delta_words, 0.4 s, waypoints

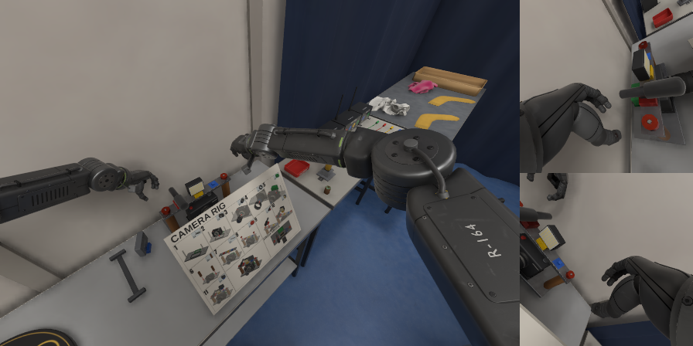R -53 448 533, 4 93 36, -74 -21 63, 40, tips 13 13 105, 20 66 105, 5 66 106, -8 34 56, -18 33 50. L -370 540 462, 2 100 0, -20 0 -98, 40, tips 13 -13 104, 20 -65 105, 6 -66 105, -8 -34 56, -18 -33 51. Base. Camera 1552, 0 70 72, 100 0 0

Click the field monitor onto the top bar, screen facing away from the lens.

R right 0t500500500i501500500m500500500r500500500l500500500 L left 32 down 38 near 50 tipaway 4 cw 29 tipleft 3 open 1t500500500i500500500m500500500r500500499l500500500 B500500500
